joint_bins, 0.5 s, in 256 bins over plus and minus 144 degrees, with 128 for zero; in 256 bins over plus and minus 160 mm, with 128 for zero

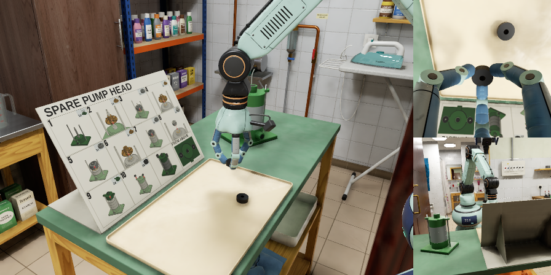R joints -15 30 101 -3 41 -48, 471 131 888, 0 1 -100, 44 90 1, 24, tips 0 -20 146, 18 10 146, -17 10 146. Torso joints 258. Base. Camera 147 805 1296, 46 -78 -42, -86 -51 1

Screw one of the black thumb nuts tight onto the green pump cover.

138 123 125 130 136 99 17 128 128 128 128 128 128 128 128 128 128 128 128 128
